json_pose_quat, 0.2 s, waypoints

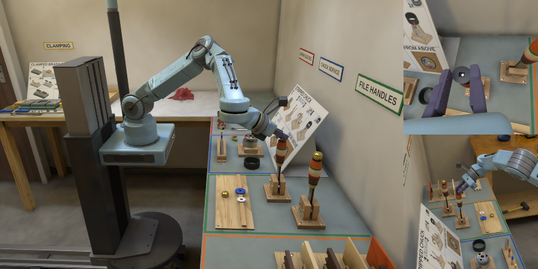R 621 -355 236, 82 23 -53, 27 -96 0, 28. Base. Camera 419 -1148 592, -6 91 -41, 100 6 -2
{"arm": {"position": [0.621, -0.355, 0.236], "rotation": [0.065, -0.866, -0.118, -0.482], "gripper": 0.028}, "base": [0.000, 0.000, 0.000]}

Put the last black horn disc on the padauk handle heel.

{"arm": {"position": [0.622, -0.355, 0.223], "rotation": [0.059, -0.867, -0.116, -0.480], "gripper": 0.021}}
